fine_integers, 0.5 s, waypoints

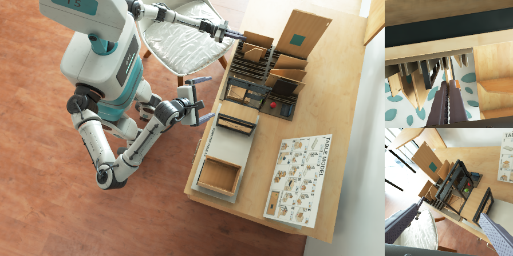R 505 -70 501, 38 65 -66, 35 -76 -55, 128. L 567 548 72, 100 -3 0, 3 100 0, 4. Base. Camera 581 -513 1482, -10 30 -95, 96 29 -1
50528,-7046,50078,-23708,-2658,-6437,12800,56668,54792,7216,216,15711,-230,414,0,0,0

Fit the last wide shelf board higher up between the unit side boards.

50525,-7051,50084,-23707,-2658,-6437,12800,56317,53886,13374,515,16015,381,12,3,-3,0
